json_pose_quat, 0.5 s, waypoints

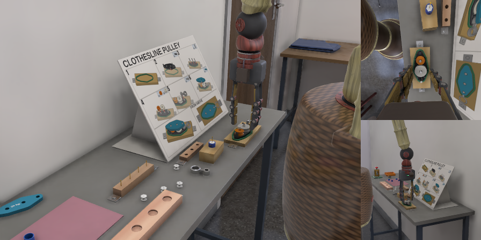R 421 -26 832, -1 0 -100, 92 39 -1, 49. Camera -269 751 1264, 73 -57 -39, -61 -79 0
{"arm": {"position": [0.421, -0.026, 0.832], "rotation": [0.005, -0.554, -0.832, 0.002], "gripper": 0.049}}

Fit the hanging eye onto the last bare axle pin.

{"arm": {"position": [0.368, 0.012, 0.866], "rotation": [0.003, -0.637, -0.771, 0.001], "gripper": 0.041}}
